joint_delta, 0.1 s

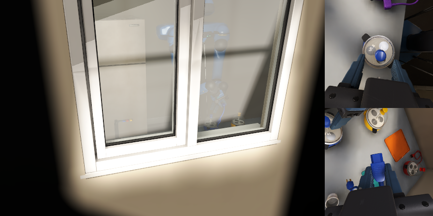R joints -13 13 108 41 -110 -127, 467 15 314, -6 62 -78, 39 74 55, 26. L joints -23 -16 124 19 -103 -72, 293 48 191, -7 -32 -95, -98 18 1, 56. Torso joints 816. Base. Camera 2072 -1176 1094, -85 36 -39, 39 92 0

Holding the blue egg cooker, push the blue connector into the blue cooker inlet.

R420499466387496435474 L500492507493502477500 B500500500
